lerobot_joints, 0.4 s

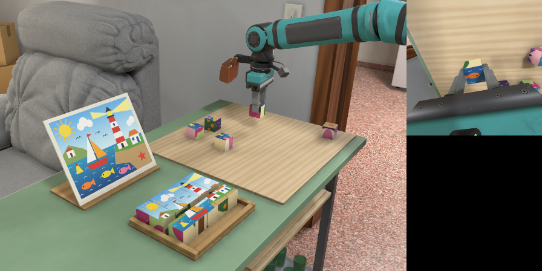R joints 9 12 93 0 75 -16, 767 -113 88, 0 0 -100, -13 99 0, 39. Camera 114 1014 577, 56 -72 -42, -79 -62 1
{"j1.pos": 9.0, "j2.pos": 12.1, "j3.pos": 92.7, "j4.pos": -0.1, "j5.pos": 74.8, "j6.pos": -16.3, "grip.pos": 35}

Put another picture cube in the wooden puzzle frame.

{"j1.pos": 0.3, "j2.pos": 7.0, "j3.pos": 96.1, "j4.pos": -0.2, "j5.pos": 77.0, "j6.pos": -6.3, "grip.pos": 30}
